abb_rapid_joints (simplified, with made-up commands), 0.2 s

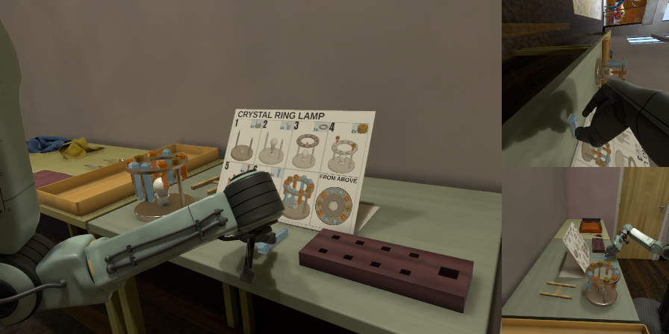R joints 31 -11 119 60 -100 -139, 457 11 41, 74 20 -64, -27 96 0, 14, tips 19 33 149, 20 79 150, 8 52 90, -13 48 80. Torso joints 630. Base. Camera 57 -530 397, 56 77 -29, 79 -61 -9
MoveAbsJ [30.8,-11.3,118.7,60.3,-99.5,-138.6], v10, fine, tool0;
g_MoveTo 13.7;
Set_thumb [19.4,32.9,148.8];
Set_index [20.4,78.9,150.2];
Set_middle [8.0,52.5,90.0];
Set_ring [-13.4,48.4,80.0];
Set_torso [630.2];
Set_base [0.0,0.0,0.0];

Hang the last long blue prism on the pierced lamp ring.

MoveAbsJ [30.8,-11.6,117.1,60.1,-98.6,-140.2], v60, fine, tool0;
Set_thumb [19.7,33.3,148.4];
Set_index [20.1,79.2,150.3];
Set_middle [7.1,52.5,89.6];
Set_ring [-13.4,48.3,79.3];
